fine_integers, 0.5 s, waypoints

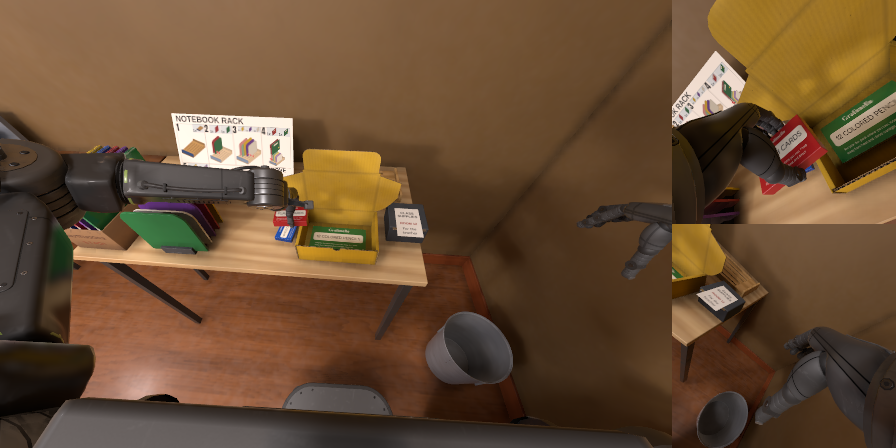R 364 -437 296, 0 0 -100, 100 0 0, 81, tips 13 -10 103, 18 89 104, 3 90 105, -11 90 102, -24 88 86. L 542 140 150, 0 0 -100, -100 -2 0, 53, tips 13 -6 105, 17 -72 105, 3 -71 105, -11 -71 102, -23 -75 92. Base. Head 3 50. Camera 130 3 605, 64 3 -76, 5 -100 0
36426,-43707,29571,-22194,-22197,19,8060,1252,-1036,10329,1775,8899,10427,330,8962,10528,-1055,8990,10218,-2367,8784,8576,54153,14050,14954,-22433,21947,-53,5290,1319,-602,10460,1720,-7156,10525,320,-7149,10516,-1092,-7143,10193,-2278,-7494,9171,0,0,0,483,8683

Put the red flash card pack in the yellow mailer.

36447,-43767,29566,-22201,-22205,8,8060,1252,-1034,10329,1776,8898,10428,330,8961,10529,-1056,8989,10218,-2367,8783,8577,55857,6252,12623,-21824,22580,3,3795,1365,-2619,10239,1687,-6011,10444,347,-6528,10422,-1074,-6946,10184,-2270,-7505,9178,6,-27,2,478,8683
